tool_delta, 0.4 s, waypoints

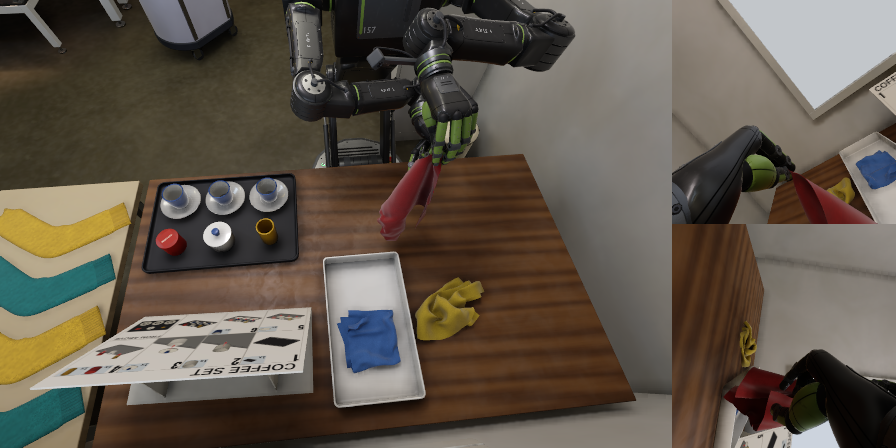R 214 638 458, -48 47 -74, 73 -24 -63, 11, tips 15 28 124, 15 64 125, 6 43 74, -10 40 66, -21 39 59. L 193 447 362, 12 83 -54, -17 55 81, 0, tips 13 -44 125, 22 -51 126, 5 -51 127, -13 -47 122, -27 -49 110. Base. Camera 802, 1 90 44, 100 -1 0

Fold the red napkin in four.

R507497504t500500500i500501500m500500500r500500500l500500500 L500505507500500500501t505476490i497515494m500509495r500500500l500500500 B500500500
